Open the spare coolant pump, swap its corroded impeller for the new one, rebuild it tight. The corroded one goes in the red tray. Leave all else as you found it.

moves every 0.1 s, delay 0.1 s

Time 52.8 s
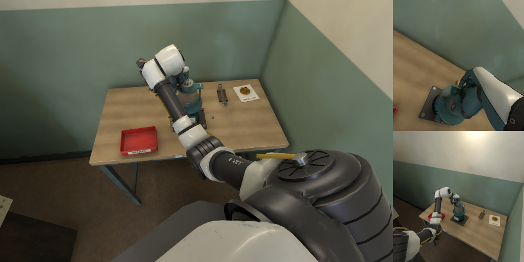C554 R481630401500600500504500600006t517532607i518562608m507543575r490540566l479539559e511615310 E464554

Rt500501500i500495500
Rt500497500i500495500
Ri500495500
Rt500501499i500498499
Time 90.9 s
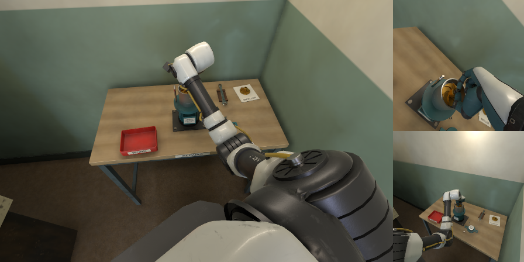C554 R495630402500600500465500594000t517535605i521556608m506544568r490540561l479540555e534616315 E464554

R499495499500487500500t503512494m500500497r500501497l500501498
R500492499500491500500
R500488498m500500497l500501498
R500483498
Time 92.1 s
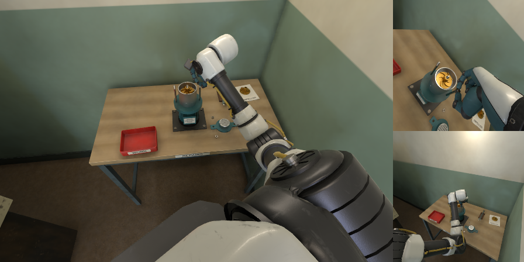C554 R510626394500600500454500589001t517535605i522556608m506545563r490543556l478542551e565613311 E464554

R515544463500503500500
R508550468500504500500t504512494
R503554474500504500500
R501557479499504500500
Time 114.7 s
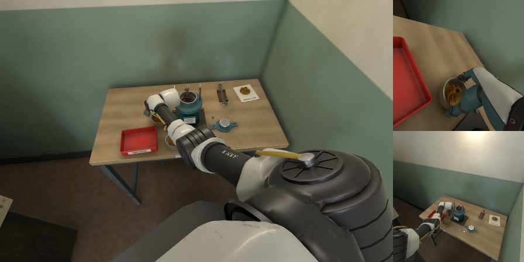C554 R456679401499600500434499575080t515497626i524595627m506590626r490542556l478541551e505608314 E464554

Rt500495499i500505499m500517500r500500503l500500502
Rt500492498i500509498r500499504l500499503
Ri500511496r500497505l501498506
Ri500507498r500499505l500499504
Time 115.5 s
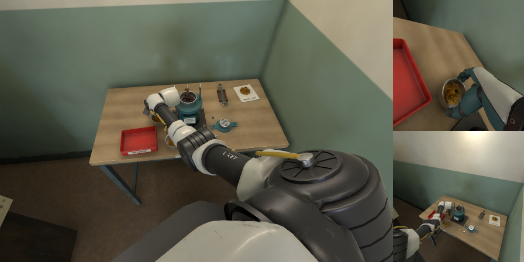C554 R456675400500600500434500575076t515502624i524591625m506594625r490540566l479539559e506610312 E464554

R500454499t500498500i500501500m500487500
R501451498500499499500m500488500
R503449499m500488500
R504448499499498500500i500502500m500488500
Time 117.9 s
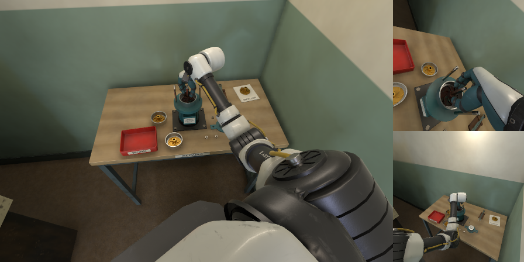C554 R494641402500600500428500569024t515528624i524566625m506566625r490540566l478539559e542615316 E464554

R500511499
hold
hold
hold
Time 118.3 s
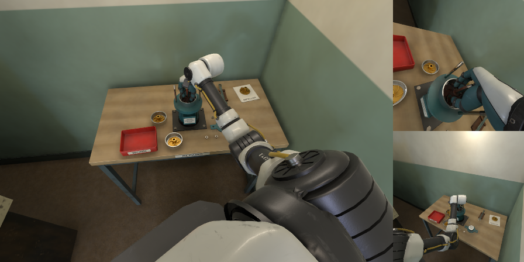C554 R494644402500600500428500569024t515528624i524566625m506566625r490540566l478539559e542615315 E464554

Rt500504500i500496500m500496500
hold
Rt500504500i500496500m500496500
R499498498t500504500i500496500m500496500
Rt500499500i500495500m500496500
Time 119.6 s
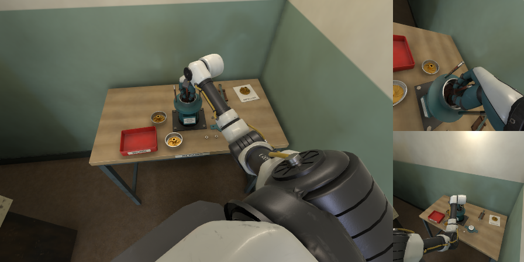C554 R494644402500600500428500569011t515533624i524560625m506559625r490540562l479540555e541616315 E464554

R500497499r500500497l500500498
R500494499
R500490499i498491497m500496498r500501497l500500498
R499484499
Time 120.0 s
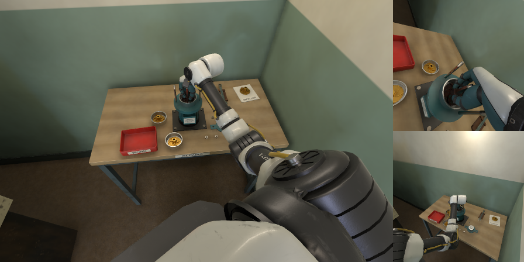C554 R494643402500600500428500569010t515533624i524561625m506557624r490540559l479540553e542615315 E464554

R499477499t502518494i498489497m500495498l500501498
R499469499t502520493i498488496m500494497r499501499
R500462499t503522491i497487495m500493496l500501499
R500458499r500501499l500501499
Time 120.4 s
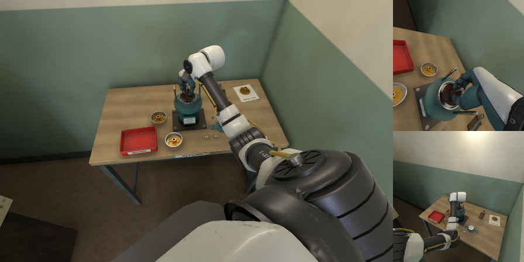C554 R494633402500600500428500569009t515534624i525560625m506557624r490541557l478541551e542613318 E464554

R500457499m500493497r500502499
R499460499t502521492
R499465498500499499500t501517494i498487495m500494497
R494475494t502519493i497486495m500493497
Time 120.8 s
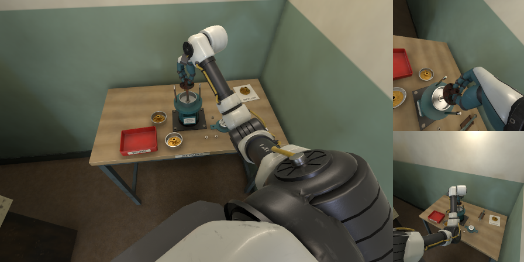C554 R494619402500600500428500569009t515535623i524561626m506557624r490543556l478542550e540608323 E464554

R486484489500497500500t502520492
R473495481500494500500
R462499475500491500500
R454502470500488500500
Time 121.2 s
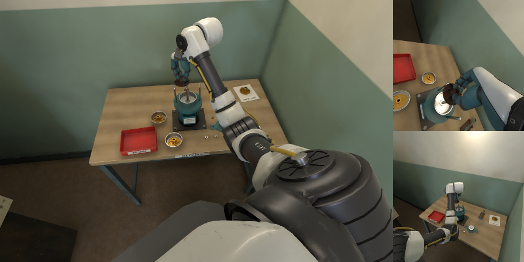C554 R485616396500600500423500564009t515535623i524561626m506557624r490543556l478542550e532610321 E464554

R450504467500485500500
R450508467500483500500
R450512466500481500500
R452517468500480500500
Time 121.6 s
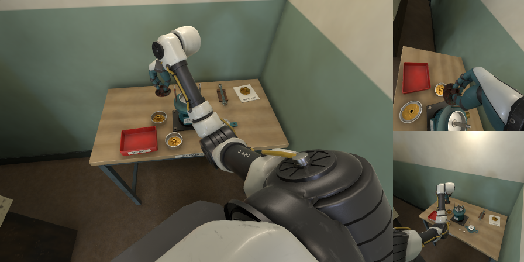C554 R466619384500600500411500546009t515535623i524561626m506557624r490543556l478542550e517613315 E464554

R453522468500480500500i497485494
R455528470500480500500
R458534473500480500500
R464540477500480501500
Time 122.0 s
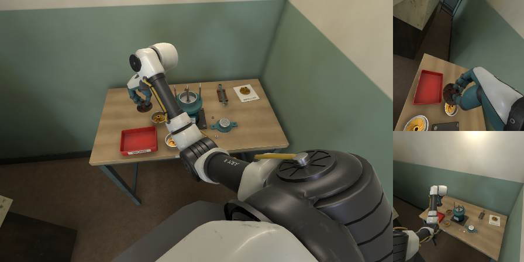C554 R449630373501600500402501520009t515535623i524561626m506557624r490543556l478542550e505614306 E464554

R471546480500481501500
R478552484500483500500
R484554488500486500500
R490551492500488500500
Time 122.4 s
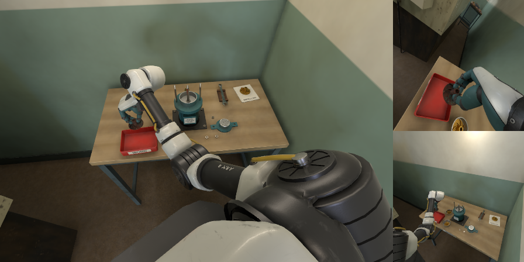C554 R439650367501600500400501497009t515535623i524561626m506557624r490543556l478542550e501614303 E464554

R495544495500492501500
R498530497501495501500
R500513498
hold
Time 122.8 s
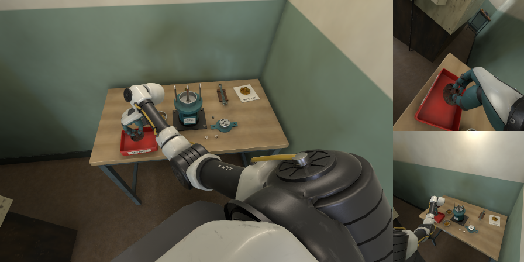C554 R438664365500600500401500488009t515535623i524561626m506557624r490543556l478542550e501614303 E464554

R500498499
hold
hold
hold
R500505498
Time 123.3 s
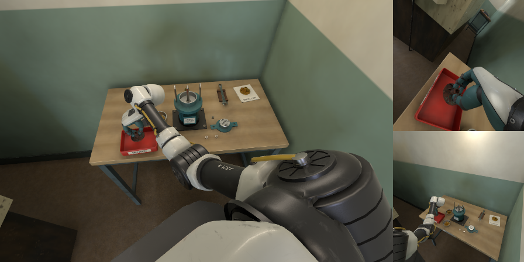C554 R438664366500600500401500488009t515535623i524561626m506557624r490543556l478542550e501614303 E464554

R500513498
R500521498
R500523499
R500520499t501520493i498484494
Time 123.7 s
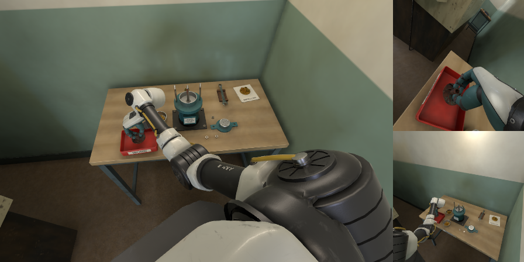C554 R438670366500600500401500488009t515535623i524561626m506557624r490543556l478542550e501614303 E464554

R500515499
R500509499
R500507499
Rt504521492i497489496m500492496
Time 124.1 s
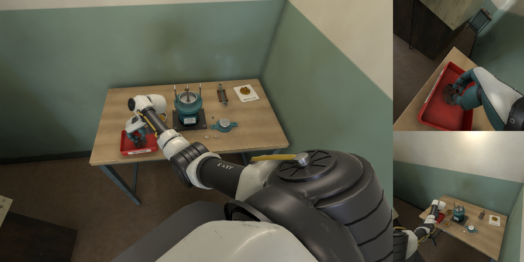C554 R438676365500600500401500489009t513535624i525559625m506557624r490543556l478542550e501613304 E464554

hold
hold
R500499498500500499500
hold
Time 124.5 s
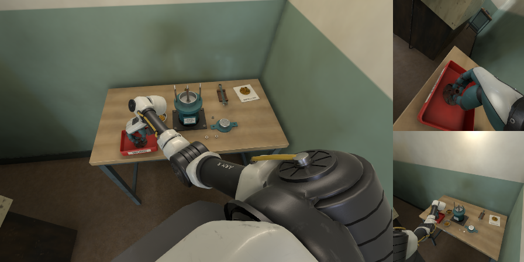C554 R438677366500600500401500488009t513535624i525560625m506557624r490543556l478542550e501613304 E464554

hold
hold
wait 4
R500499499t502511496i498494498m500496498
Rt499500500i500499500m500499500
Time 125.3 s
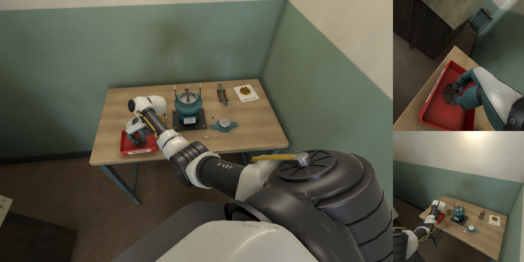C554 R438677365500600500401500488009t513535624i525560625m506557624r490543556l478542550e501613304 E464554

Rt500498500i500502500m500502500
Rt500496500i500504500m500505500
Rt501491500i500510500m500512501r500499502l500499501
R499497498t501489500i499511500m500514501r500500504l501498505
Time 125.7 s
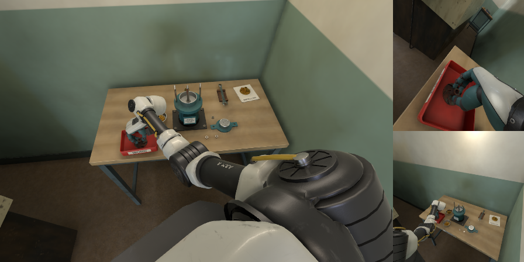C554 R438677366500600500401500488016t513531624i525563625m506561624r490543556l478542550e501613304 E464554

R499489498t501493501i499507500m500509501r500499504l500499504
R500479498t501497500r500498506l501498504
R500467499i499500500r500498505l500499504
R500459499500501500500r500499504l501499504
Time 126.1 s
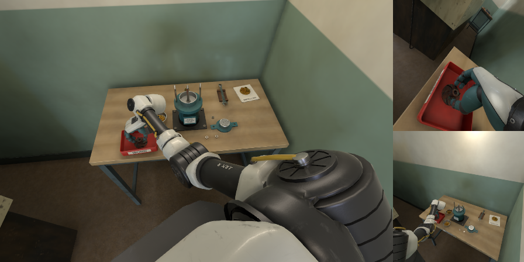C554 R438673365500600500401500489035t514522624i524572625m506572626r490541562l479539556e501614303 E464554

R501451500500504500500
R504445501500508500500r500500502
R507441503500511500500l500500501
R512441506500513500500
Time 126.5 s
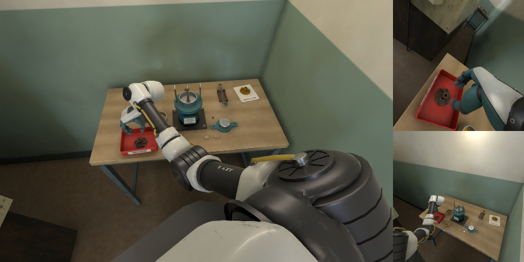C554 R439654366500600501400500496035t515522624i524572625m506572626r490541566l479539559e502615302 E464554

R518443511499516500500
R523446514499517500500
R529450518500518500500
R534456521500518500500
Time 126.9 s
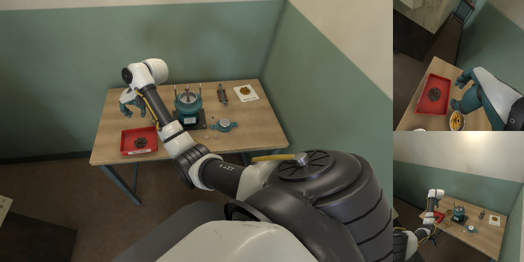C554 R446633371500600500401500517035t515522624i524572625m506572626r490541566l479539559e504614306 E464554

R540462524500519499500
R543467526500519499500
R545473528500519500500
R547478529500518500500
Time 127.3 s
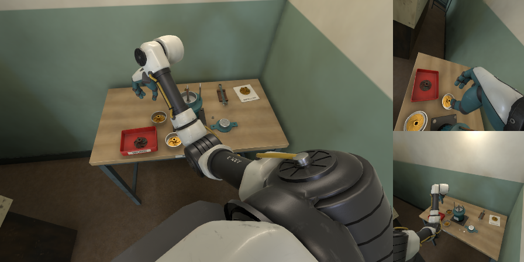C554 R462619381500600500409500541035t515522624i524572625m506572626r490541566l479539559e515612314 E464554

R549484530500517500500
R549488530500516500500
R548491529500514500500
R544494526500511500500
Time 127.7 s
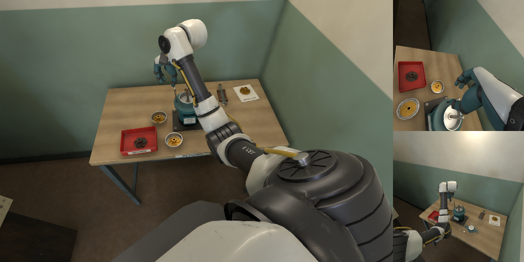C554 R481613393500600500421500561035t515522624i524572625m506572626r490541566l479539559e531609322 E464554

R535497521500508499500
R525499515501506499500
R513499507501503500500
hold
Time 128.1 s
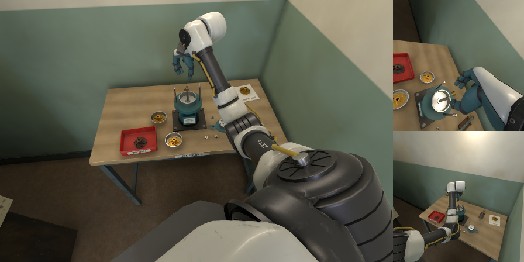C554 R493613401500600500427500569035t515522624i524572625m506572626r490541566l479539559e539606325 E464554

hold
hold
hold
B501500500
B505496500
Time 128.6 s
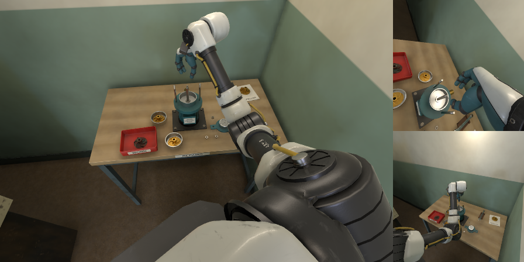C554 R494613402500600500428500569035t515522624i524572625m506572626r490541566l479539559e540606325 E464554

B514489500
B525480500
B534474500
B539470500
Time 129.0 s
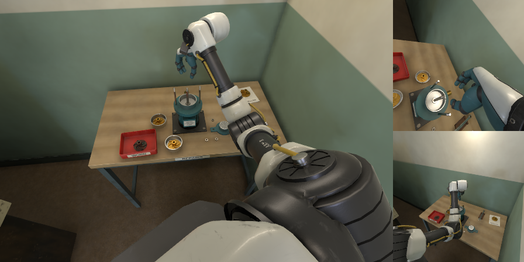C554 R494612403500600501428499569035t515522624i524572625m506572626r490541566l479539559e540606330 E464554

B542468500
B540469500
B535473500
B528478500
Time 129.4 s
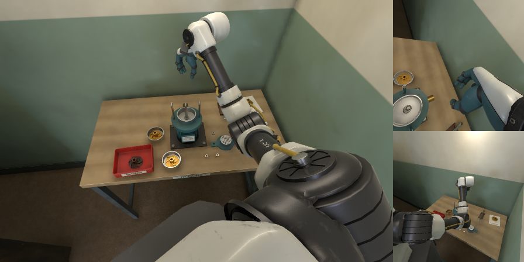C555 R494613401500600500428500569035t515522624i524572625m506572626r490541566l479539559e540606326 E464554

B518486500
hold
hold
hold
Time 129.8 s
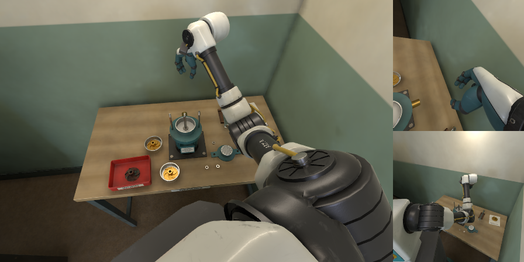C555 R494613400500600500428500569035t515522624i524572625m506572626r490541566l479539559e540606322 E464554

hold
hold
hold
hold
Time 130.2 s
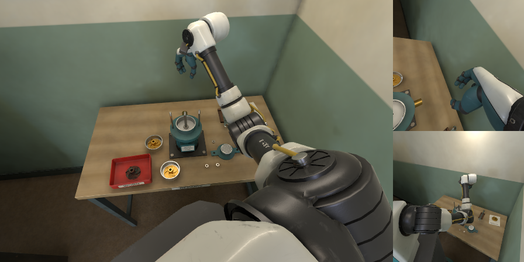C554 R494613402500600500428500569035t515522624i524572625m506572626r490541566l479539559e540606325 E464554

hold
hold
hold
hold
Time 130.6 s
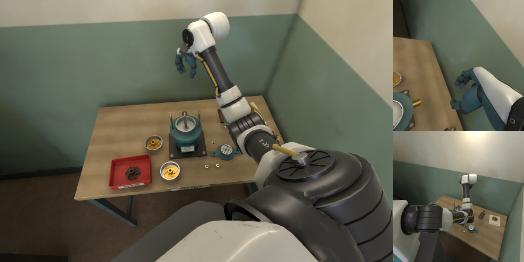C554 R494613402500600500428500569035t515522624i524572625m506572626r490541566l479539559e540606325 E464554

R508497504500501500500t500499500i500501500
R519497510500502500500
R533497517500504500500
R543499520500506500500
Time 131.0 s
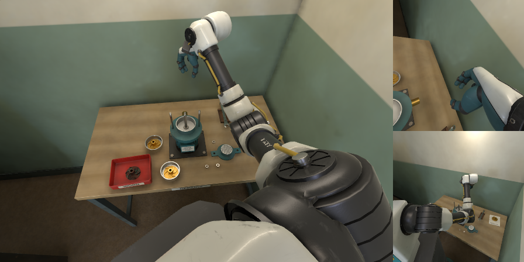C554 R498612404500600500429500570036t515521624i524573625m506572626r490541566l479539559e545604326 E464554

R551501521500508500500
R555503520500509500500
R557505518501510500500
R557508515501510500500
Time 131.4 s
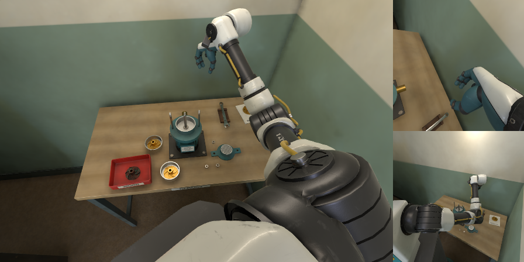C554 R518614413500600499437500577036t515521624i524573625m506572626r490541566l479539559e561598327 E464554

R557511512501511500500
R558515509500512500500
R557519505500512500500
R555524503500512500500
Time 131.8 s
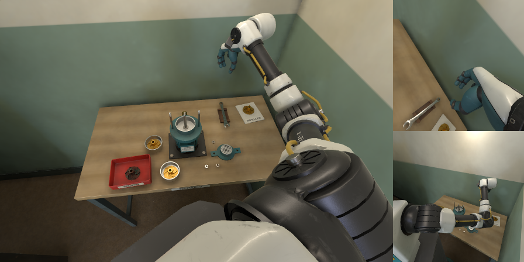C554 R540620418500600500449500586036t515521624i524573625m506572626r490541566l479539559e576592323 E464554

R552530500500512499500
R548535498500512499500
R542541496501512500500
R536545496501511500500
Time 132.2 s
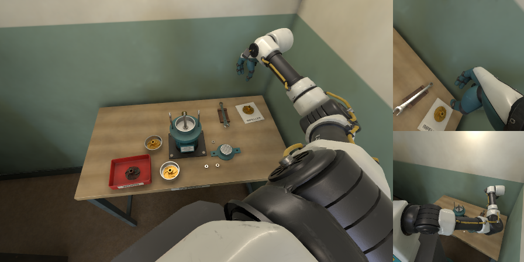C554 R560632419500600500463500593036t515521624i524573625m506572626r490541566l479539559e586589317 E464554

R529552495500510500500
R522554496500509499500
R513552496500507499500
R506544498500505500500
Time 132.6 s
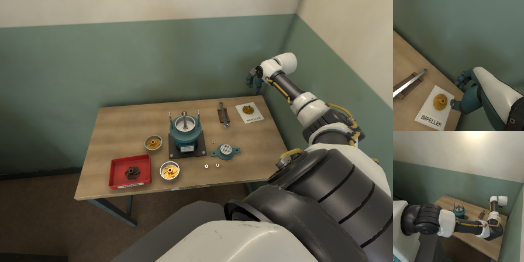C554 R571653418500600500476500597036t515521624i524573625m506572626r490541566l479539559e583597315 E464554

R502533498500503500500
R499522498
R499511498501501499500
hold
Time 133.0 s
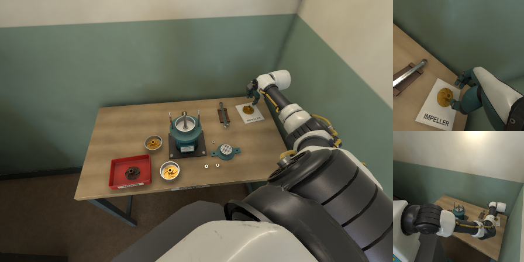C554 R572666418500600499480500598036t515521624i524573625m506572626r490541566l479539559e577602315 E464554

hold
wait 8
R499497499
hold
R499497499
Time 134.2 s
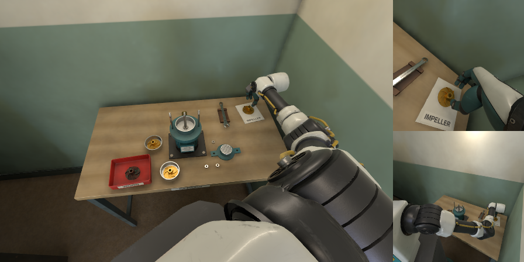C554 R572666418500600500480500598036t515521624i524573625m506572626r490541566l479539559e577602315 E464554

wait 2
R499498499500503500500
R500499499500506500500
R500501499500509500500
R500504499500510500500
